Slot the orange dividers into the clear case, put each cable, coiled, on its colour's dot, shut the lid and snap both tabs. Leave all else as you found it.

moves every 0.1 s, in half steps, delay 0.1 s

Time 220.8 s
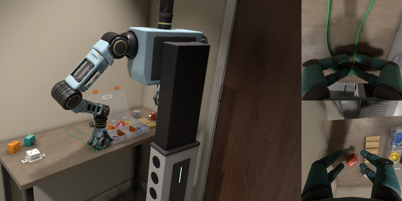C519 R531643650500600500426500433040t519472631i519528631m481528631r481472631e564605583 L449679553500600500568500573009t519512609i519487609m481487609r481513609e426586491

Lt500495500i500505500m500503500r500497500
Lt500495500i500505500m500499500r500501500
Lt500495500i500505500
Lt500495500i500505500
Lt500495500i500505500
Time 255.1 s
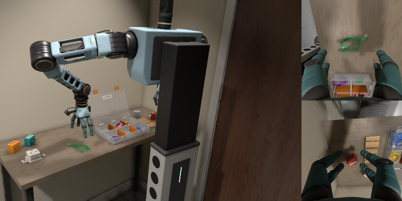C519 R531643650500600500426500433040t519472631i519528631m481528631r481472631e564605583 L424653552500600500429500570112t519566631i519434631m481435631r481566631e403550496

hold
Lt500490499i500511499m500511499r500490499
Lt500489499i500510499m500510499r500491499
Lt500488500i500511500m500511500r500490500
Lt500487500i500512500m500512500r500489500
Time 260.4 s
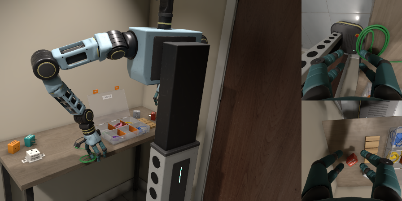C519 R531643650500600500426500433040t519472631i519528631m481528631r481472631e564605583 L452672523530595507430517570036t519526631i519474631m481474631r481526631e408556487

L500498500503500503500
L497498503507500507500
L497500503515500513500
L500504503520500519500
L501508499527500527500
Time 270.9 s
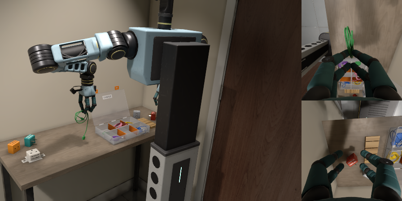C519 R531643650500600500426500433040t519472631i519528631m481528631r481472631e564605583 L430626558500600500429500571000t518507633i519491633m481492631r481504632e406551488

hold
hold
hold
hold
hold
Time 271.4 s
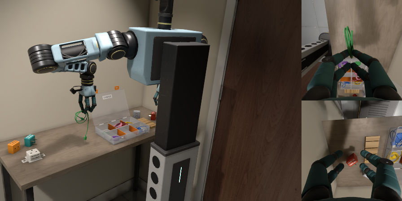C519 R531643650500600500426500433040t519472631i519528631m481528631r481472631e564605583 L430626558500600500429500571000t518507633i519491633m481492631r481504632e406551488

hold
hold
hold
hold
L503496503
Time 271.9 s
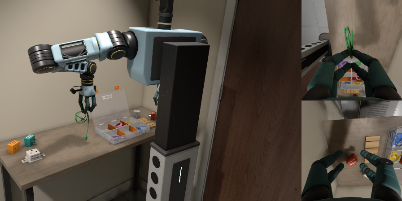C519 R531643650500600500426500433040t519472631i519528631m481528631r481472631e564605583 L430626558500600500429500571000t518507633i519491633m481492631r481504632e406551488

L506482522500504500500
L511464544500510500500
L515448567501514499500
L520442585501516499500
L528452593501512499500
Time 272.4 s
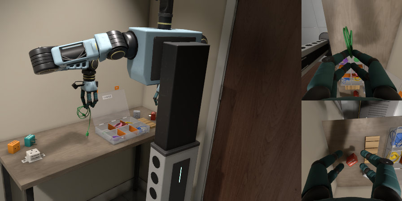C519 R531643650500600500426500433040t519472631i519528631m481528631r481472631e564605583 L432619567500600500434500575000t518507633i519491633m481492631r481504632e404555496

L536468597500508500500
L543484596
L546494593
L544500584
L538502571t501491496i500513495m500509497r500491496
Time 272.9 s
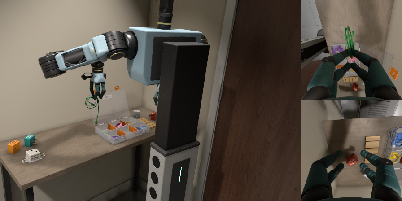C519 R531643650500600500426500433040t519472631i519528631m481528631r481472631e564605583 L439616585501600499436501577000t518507633i519491633m481492631r481504632e405563515

L526500547t501490495i500514494m500510496r500490495
Lt501489495i500516493m500511495r500489495
Lt501490495i500514494m500510495r500490495
L501500499503502500500t501492497i500511496m500507497r500493497
Lt501492496
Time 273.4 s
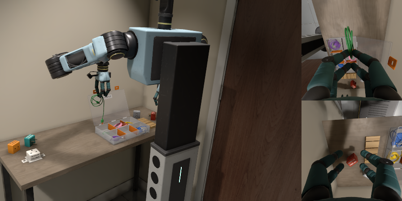C519 R531643650500600500426500433040t519472631i519528631m481528631r481472631e564605583 L443616593500600500437500577000t518507633i519491633m481492631r481504632e407566526

hold
L501500499500500500500
hold
hold
hold
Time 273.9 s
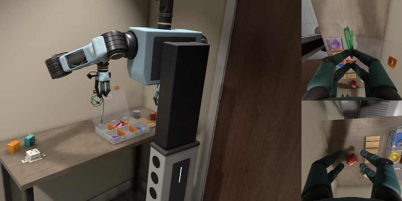C519 R531643650500600500426500433040t519472631i519528631m481528631r481472631e564605583 L443616593500600500437500578000t518508633i519491633m481492631r481504632e407566526

hold
L500524497
L499548499
L499566499
L500566500t501491496i500512495m500508497r500492496
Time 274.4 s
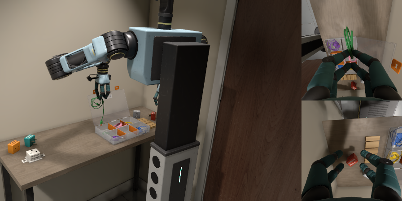C519 R531643650500600500426500433040t519472631i519528631m481528631r481472631e564605583 L443622593500600500437500578000t518508633i519491633m481492631r481504632e408568525

L503562500t501490496i500513495m500509496r500490496
L506556503501500501500t501489495i500514494m500510495r500489495
L514548512503500503500t501488495i500516493m500512495r500488494
L522538521504500504500t501487494i500517492m500513494r500487493
L528534528504500504500i500518491m500514493r500486492
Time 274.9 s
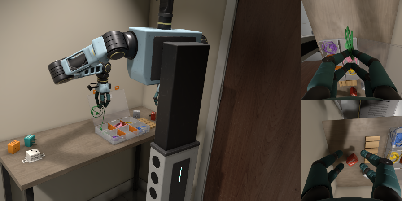C519 R531643650500600500426500433040t519472631i519528631m481528631r481472631e564605583 L444634595499600501437499578000t518508633i519491633m481492631r481504632e411572526

L530534530504500504500
L528538528504500504500i500517492m500513494r500487493
L527542524506500503500t501486494i500518492m500514494r500486493
L524542521506500503500
L520540519506500503500
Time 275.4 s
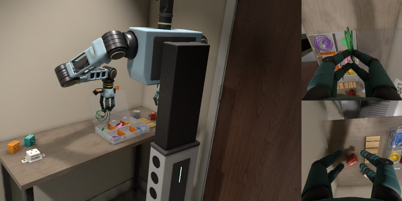C519 R531643650500600500426500433040t519472631i519528631m481528631r481472631e564605583 L450642601497600503437495578000t518507633i519491633m481492631r481504631e416577532

L514528512504500504500i500518491m500514493
hold
L503504500t501488494i500516492m500512494r500488494
Lt501491496i500512495m500508496r500492496
Li500511496m500507497r500493497
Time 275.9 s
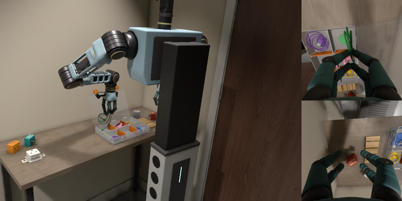C519 R531643650500600500426500433040t519472631i519528631m481528631r481472631e564605583 L451646603495600505437493577000t518507633i519491633m481493631r481504631e418578534

hold
hold
hold
L500498497
hold
hold
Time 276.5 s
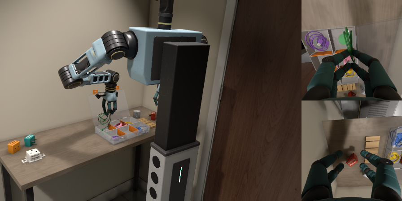C519 R531643650500600500426500433040t519472631i519528631m481528631r481472631e564605583 L451646603495600505437493577000t518507633i519491633m481492631r481504632e417578534

hold
L503516503506500497500
L504532504512500495500
L503544506516500494500
L500544503517500495500i500512495r500492496
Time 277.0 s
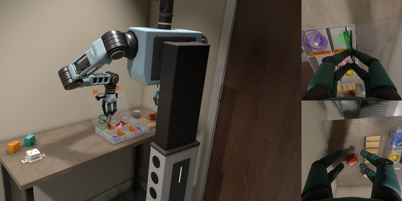C519 R531643650500600500426500433040t519472631i519528631m481528631r481472631e564605583 L452649604497600508437491577000t518507633i519491633m481492631r481504632e418579533

L496544501517500498500t501490495i500513494m500509496r500491495
L497542500517500498500t501489495i500515494m500511495r500489495
L503538492513500496500t501490496i500513495m500509496r500491496
L512532484509500495500t501491496i500512495m500508497r500492497
L520524474503500494500i500511495m500507497
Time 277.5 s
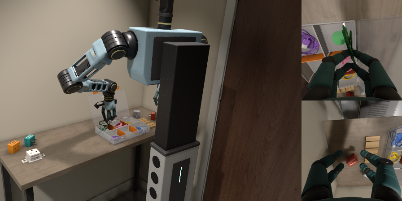C519 R531643650500600500426500433040t519472631i519528631m481528631r481472631e564605583 L452659603500598520437485576000t518507633i519491633m481492631r481504632e419582527

L526518469499502493500
L529514466496502493500r500493496
L528510469495502494500i500511496
L521506478496500496500
Lr500493497
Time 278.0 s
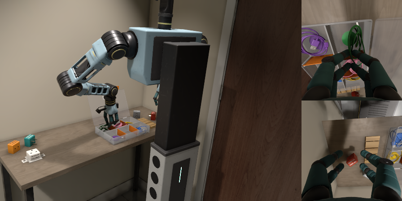C519 R531643650500600500426500433040t519472631i519528631m481528631r481472631e564605583 L457662598504598518437488577000t518507633i519491633m481492631r481504631e419583525

hold
hold
L500498497
hold
hold
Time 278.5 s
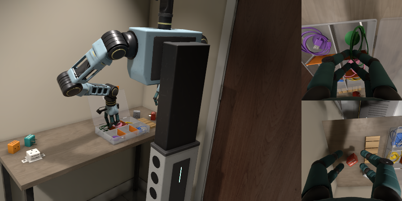C519 R531643650500600500426500433040t519472631i519528631m481528631r481472631e564605583 L457662597505598517436489577000t518507633i519491633m481492631r481504631e419584524

hold
hold
hold
hold
hold
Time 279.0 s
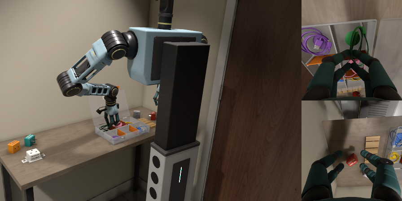C519 R531643650500600500426500433040t519472631i519528631m481528631r481472631e564605583 L457662597505598517436489577000t518507633i519491633m481492631r481504631e419584524

hold
hold
hold
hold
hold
